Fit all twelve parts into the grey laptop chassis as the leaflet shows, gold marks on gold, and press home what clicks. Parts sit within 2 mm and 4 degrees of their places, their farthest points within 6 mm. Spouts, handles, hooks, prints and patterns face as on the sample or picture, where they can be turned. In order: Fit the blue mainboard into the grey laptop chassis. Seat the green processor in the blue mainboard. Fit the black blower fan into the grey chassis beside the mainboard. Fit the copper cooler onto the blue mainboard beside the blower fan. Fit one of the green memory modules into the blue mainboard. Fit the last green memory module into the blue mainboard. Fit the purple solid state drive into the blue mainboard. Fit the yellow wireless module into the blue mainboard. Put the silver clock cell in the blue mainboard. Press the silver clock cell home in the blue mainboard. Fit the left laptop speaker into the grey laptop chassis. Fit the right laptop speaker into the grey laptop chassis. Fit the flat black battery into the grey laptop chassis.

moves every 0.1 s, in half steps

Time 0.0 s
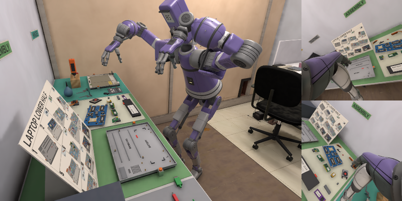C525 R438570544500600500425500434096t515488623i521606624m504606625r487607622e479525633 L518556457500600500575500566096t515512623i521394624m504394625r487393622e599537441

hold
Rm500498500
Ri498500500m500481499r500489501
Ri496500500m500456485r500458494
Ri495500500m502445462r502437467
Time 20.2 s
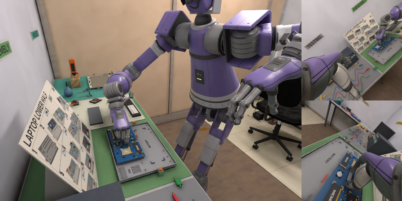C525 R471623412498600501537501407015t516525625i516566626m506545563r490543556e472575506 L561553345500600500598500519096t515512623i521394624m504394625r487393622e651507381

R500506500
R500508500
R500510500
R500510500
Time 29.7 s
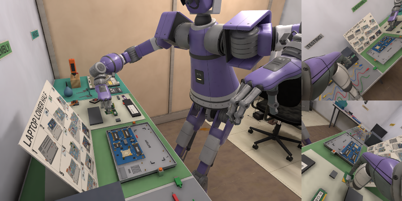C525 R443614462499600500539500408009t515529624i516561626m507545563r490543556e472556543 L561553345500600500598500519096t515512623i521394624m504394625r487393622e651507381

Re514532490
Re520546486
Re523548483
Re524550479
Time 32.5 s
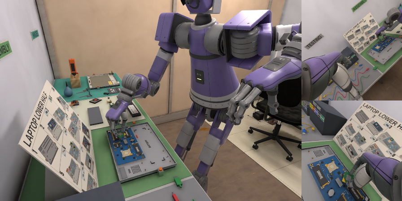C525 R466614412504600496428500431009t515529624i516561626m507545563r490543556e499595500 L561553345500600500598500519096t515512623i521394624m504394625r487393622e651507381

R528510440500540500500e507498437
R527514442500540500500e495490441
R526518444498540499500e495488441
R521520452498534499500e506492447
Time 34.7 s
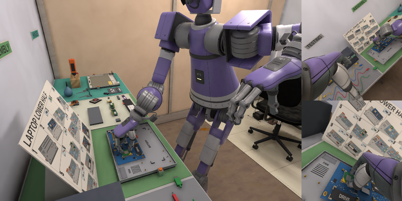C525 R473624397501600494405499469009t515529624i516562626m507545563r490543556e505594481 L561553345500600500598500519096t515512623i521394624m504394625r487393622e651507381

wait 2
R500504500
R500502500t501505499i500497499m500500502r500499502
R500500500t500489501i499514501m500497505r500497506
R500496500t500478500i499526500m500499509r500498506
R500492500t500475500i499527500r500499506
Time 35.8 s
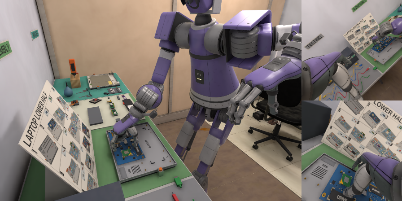C525 R473619397501600494405499469046t515505624i515589625m507544574r490541565e504593480 L561553345500600500598500519096t515512623i521394624m504394625r487393622e651507381

R500460500
R500474500
hold
hold
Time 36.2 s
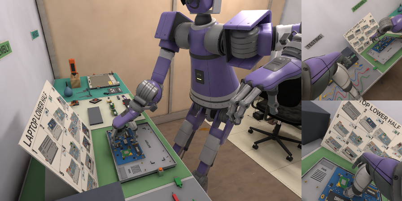C525 R473614397501600494405499469046t515505624i515589625m507544574r490541566e504593478 L561553345500600500598500519096t515512623i521394624m504394625r487393622e651507381

hold
B498498500
B494492500
B488483500
R501498504 B482475500
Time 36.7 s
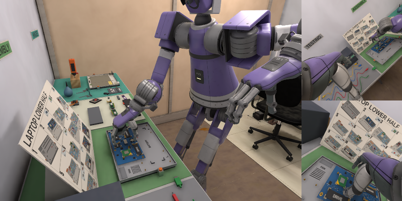C525 R473614400501600494405499469046t515505624i515589625m507544574r490541566e504593482 L561553348500600501598500519096t515512623i521394624m504394625r487393622e651507384

B478470500
B477469500
B479472500
B482477500
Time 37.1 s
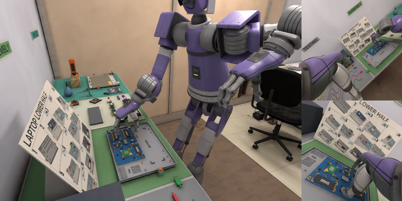C525 R473614416501600494405499469046t515505624i515589625m507544574r490541566e503593497 L561553365500600500598500519096t515512623i521394624m504394625r487393622e651507400

B488485500
B495493500
hold
hold
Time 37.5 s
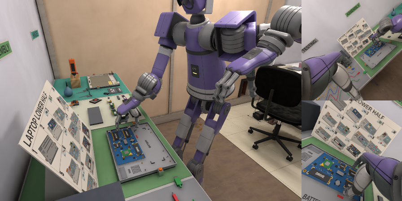C525 R473614422501600494405499469046t515505624i515589625m507544574r490541566e503593502 L561553370500600500598500519096t515512623i521394624m504394625r487393622e651507405

hold
hold
hold
hold
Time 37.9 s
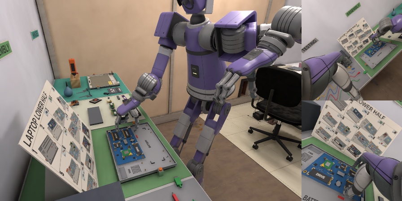C525 R473614421501600494405499469046t515505624i515589625m507544574r490541566e503593502 L561553369500600500598500519096t515512623i521394624m504394625r487393622e651507404

hold
R490496516500498500500
R480494533500494500500
R465494558500488500500e471504558
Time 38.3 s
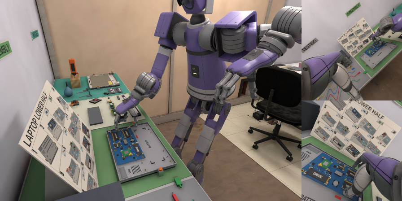C525 R471613424501600494405499468046t515505624i515589625m507544574r490541566e502593505 L561553369500600500598500519096t515512623i521394624m504394625r487393622e651507405

R452494574502486501500e455498580
R443496590502484501500e453494598
R441498596502482501500e461490605
R440500598502480501500e468484608
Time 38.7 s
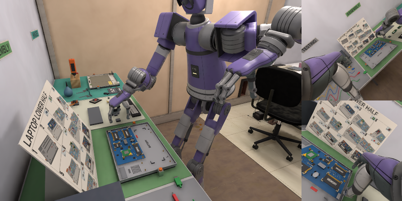C525 R460612441501600495410499457046t515505624i515589625m507544574r490541566e494592523 L561553369500600500598500519096t515512623i521394624m504394625r487393622e651507405

R440500598502480501500e470476608
R440500598503482499500
R437502599503482499500
R437500599502482501500
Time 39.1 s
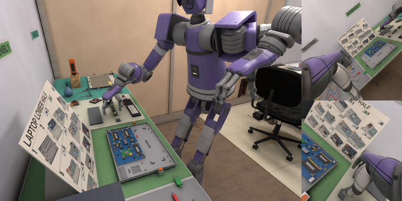C525 R448612461502600497416500445046t515505624i515589625m507544574r490541566e488586545 L561553369500600500598500519096t515512623i521394624m504394625r487393622e651507405

R437504599502482501500
R440504598500482500500
R440506598500482500500
R440506598502482501500
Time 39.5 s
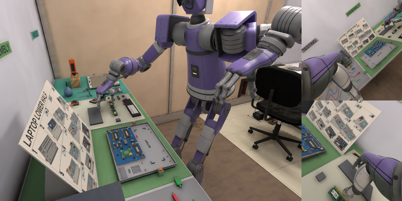C525 R435613481502600497424500435046t515505624i515589625m507544574r490541566e486575565 L561553369500600500598500519096t515512623i521394624m504394625r487393622e651507405

R437506599502480501500
R437506599502480501500
R441510596502482501500
R440510598501482503500
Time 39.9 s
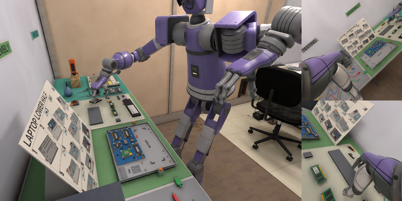C525 R422615501501600499434500425046t515505624i515589625m507544574r490541566e485561577 L561553369500600500598500519096t515512623i521394624m504394625r487393622e651507405

R440512598499482502500
R440516598502482501500
R444520593502482501500
R450524580501484503500
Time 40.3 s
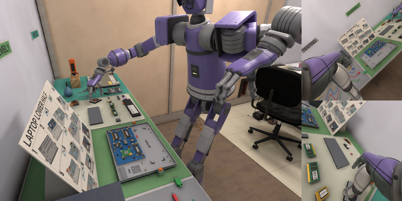C525 R412617518501600500443500418046t515505624i515589625m507544574r490541566e483555579 L561553369500600500598500519096t515512623i521394624m504394625r487393622e651507405

R464526559499488502500
R480522533502492501500
R490516516
R496510505
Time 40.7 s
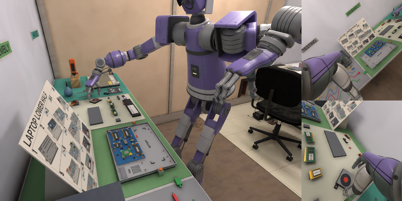C525 R405622529500600500449500414046t515505624i515589625m507544574r490541566e482558576 L561553369500600500598500519096t515512623i521394624m504394625r487393622e651507405

hold
R500502500
hold
hold
R501510496t500507500i500495500
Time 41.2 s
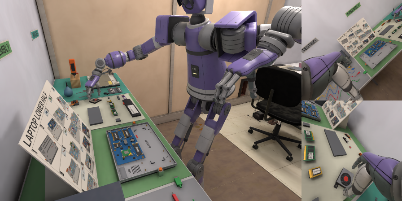C525 R404623530500600500449500414046t515505624i515589625m507544574r490541566e482559576 L561553369500600500598500519096t515512623i521394624m504394625r487393622e651507405

R503518492
R503522492i500495500
R501516496502498501500t500505500i500495500
R501512498i500495500
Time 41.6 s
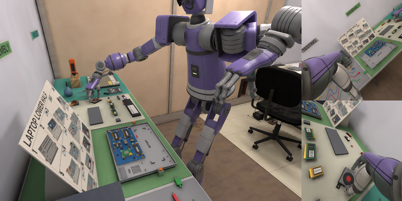C525 R405626528500600501450501413035t515513624i515582625m507544574r490541566e482561574 L561553369500600500598500519096t515512623i521394624m504394625r487393622e651507405

R500508500t500504500i500495500
Ri500495500
Rt501504500i500501500
Rt500504500i500501500
hold
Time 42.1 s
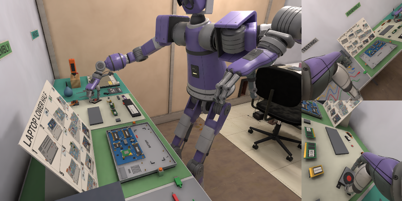C525 R405627528500600501450501413032t515515624i515581625m507544574r490541566e482561574 L561553369500600500598500519096t515512623i521394624m504394625r487393622e651507405

Rt500504500
Rt500504500
R500502500t500504500
Ri500499500
Rt500504500i500499500
Ri500499500
Rt501500500i500499500
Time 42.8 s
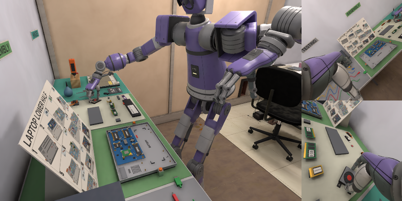C525 R405627528500600501450501413031t515517624i515583625m507544574r490541566e482561574 L561553369500600500598500519096t515512623i521394624m504394625r487393622e651507405

Rt501504500i501495500
Rt501507499i501492500m500500497r500500498
Rr500500497
R502502501i500492499m500500497
Rt500507499i500491499m500500497r500500497
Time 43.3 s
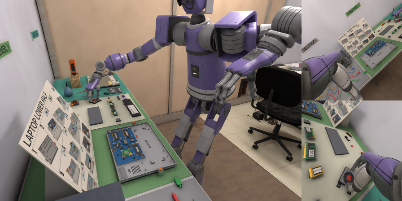C525 R405627528500600501450501413027t515520624i515581625m507544571r490541563e482561574 L561553369500600500598500519096t515512623i521394624m504394625r487393622e651507405

R501502503t501508499i501490499m500500497r500500497
Rt501508499i501492500m500500497
Rt501510498i501491499m500500497r500501497
Rt501511498i501490499m500500497
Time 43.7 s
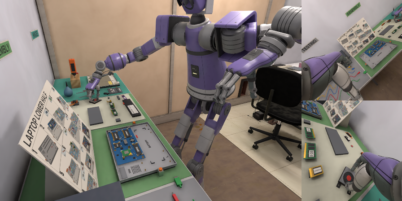C525 R405626528499600501450500413024t515521624i515577625m507544567r490541559e482561574 L561553369500600500598500519096t515512623i521394624m504394625r487393622e651507405

Rm500500497r500501498
R500502500m500500497r500501498
R500498500m500501498r500501498
R500492500
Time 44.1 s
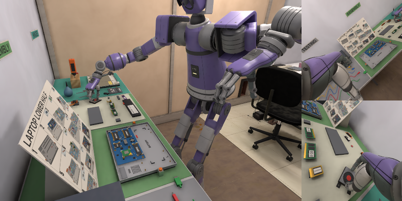C525 R405626528500600501450501413024t515522624i516577625m507545564r490543557e482561574 L561553369500600500598500519096t515512623i521394624m504394625r487393622e651507405

R500482500
R500472500
R500460500
R500450500
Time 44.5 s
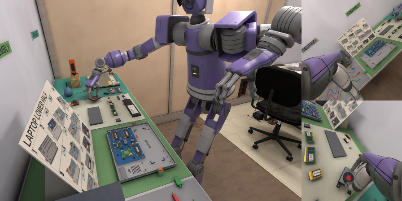C525 R405621529500600501450501413024t515522624i516577625m507545563r490543556e482558576 L561553369500600500598500519096t515512623i521394624m504394625r487393622e651507405

R500454500
R500466500
R502484501
hold
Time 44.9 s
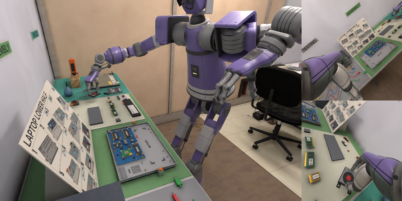C525 R405614528500600501450501413024t515522624i516577625m507545563r490543556e481554579 L561553369500600500598500519096t515512623i521394624m504394625r487393622e651507405

hold
hold
B502502500
B506507500
B512515500
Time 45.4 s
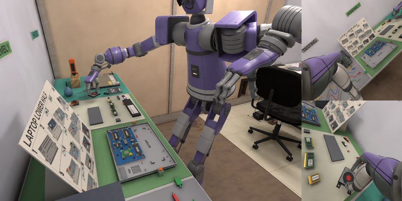C525 R405614527500600501450501413024t515522624i516577625m507545563r490543556e481554577 L560553368500600500598500519096t515512623i521394624m504394625r487393622e650507403

B519523500
B524529500
B527532500
B528534500
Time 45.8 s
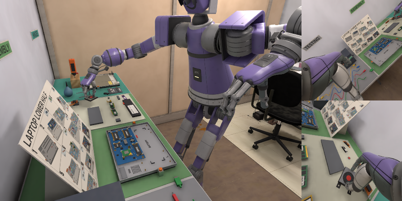C525 R404614511500600501450501413024t515522624i516577625m507545563r490543556e481554563 L560553352500600500598500519096t515512623i521394624m504394625r487393622e650507389

B527533500
B524529500
B520524500
B514518500
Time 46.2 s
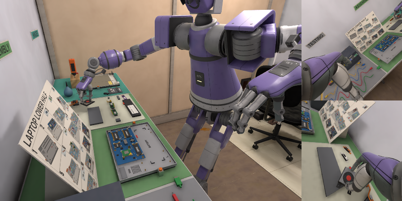C525 R403614496500600501450501413024t515522624i516577625m507545563r490543556e480554547 L559553336500600500598500519096t515512623i521394624m504394625r487393622e649507373

R499500502 B507509500
hold
hold
hold
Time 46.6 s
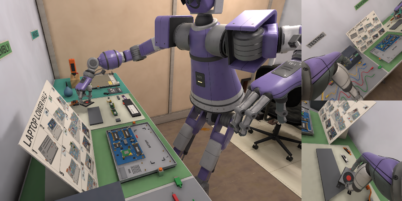C525 R403614495500600501450501413024t515522624i516577625m507545563r490543556e480554544 L559553335500600500598500519096t515512623i521394624m504394625r487393622e649507370

hold
hold
hold
hold
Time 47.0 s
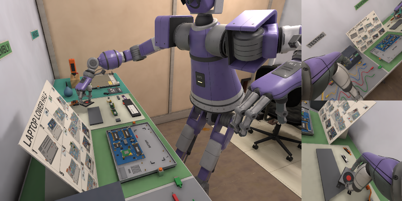C525 R403614494500600501450501413024t515522624i516577625m507545563r490543556e480554544 L559553335500600500598500519096t515512623i521394624m504394625r487393622e649507370

R512496489500502500500
R528494474500504500500
R548492455500508500500
R561494443498510499500
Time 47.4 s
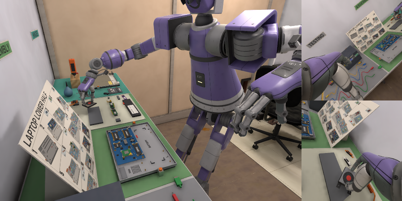C525 R409613489500600501447501415024t515522624i516577625m507545563r490543556e482552547 L559553335500600500598500519096t515512623i521394624m504394625r487393622e649507370

R569496431498512499500
R576498423499514497500
R577498419499514497500
R576498419497514497500
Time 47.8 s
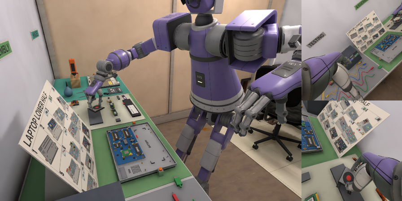C525 R426612472501600501439501421024t515522624i516577625m507545563r490543556e484551550 L559553335500600500598500519096t515512623i521394624m504394625r487393622e649507370

R574500416496514499500
R570500417498514499500
R571500413499516497500
R567500413499516497500
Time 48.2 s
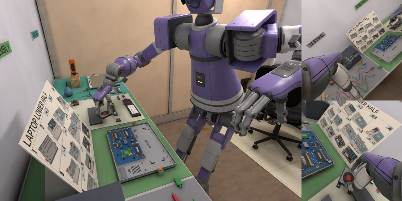C525 R441612455502600499431501428024t515522624i516577625m507545563r490543556e486564543 L559553335500600500598500519096t515512623i521394624m504394625r487393622e649507370

R567502411498514499500
R565502413498514499500
R564502410498514499500
R563502406498516499500
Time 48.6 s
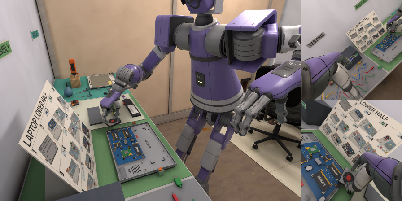C525 R454613437502600498424500435024t515522624i516577625m507545563r490543556e489580527 L559553335500600500598500519096t515512623i521394624m504394625r487393622e649507370

R561502407500514500500
R561504405498514499500
R554504407498514499500
R556506403498516499500
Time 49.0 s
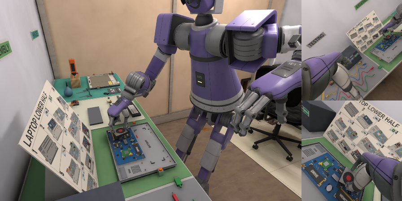C525 R466614417502600497417500444024t515522624i516577625m507545563r490543556e493591506 L559553335500600500598500519096t515512623i521394624m504394625r487393622e649507370

R552506402498516499500
R552508400498514499500
R547508402498514499500
R547510402498514499500
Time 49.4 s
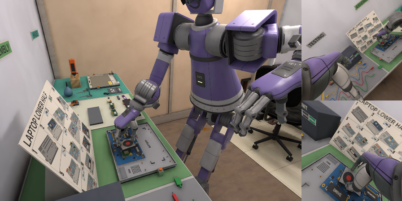C525 R476615397502600495412500453024t515522624i516577625m507545563r490543556e500596483 L559553335500600500598500519096t515512623i521394624m504394625r487393622e649507370

R545514402498514499500e530492403
R542516400498514499500e527484406
R534520415498512499500e508478422
R525520437498510499500e490476445
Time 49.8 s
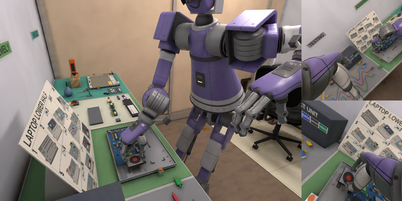C525 R484619378502600495408500462024t515522624i516577625m507545563r490543556e506593465 L559553335500600500598500519096t515512623i521394624m504394625r487393622e649507370

R513518462e482482468
R507514481e484488486
R502510494500500500500e486494497
Re485494499
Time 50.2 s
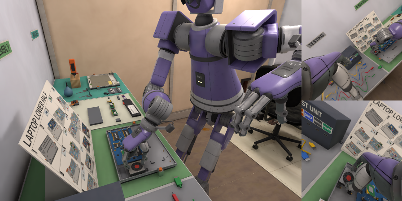C525 R486621374502600495407500464024t515522624i516577625m507545563r490543556e502590460 L559553335500600500598500519096t515512623i521394624m504394625r487393622e649507370

hold
hold
hold
R497502509497500501500
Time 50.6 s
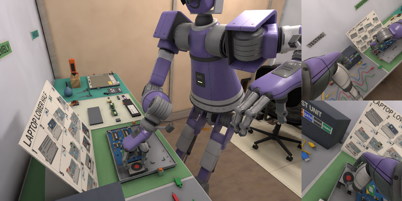C525 R486621374502600494407500464024t515522624i516577625m507545563r490543556e501589460 L559553335500600500598500519096t515512623i521394624m504394625r487393622e649507370

R492506516
R493506514
R496506505
R500508500500502500500
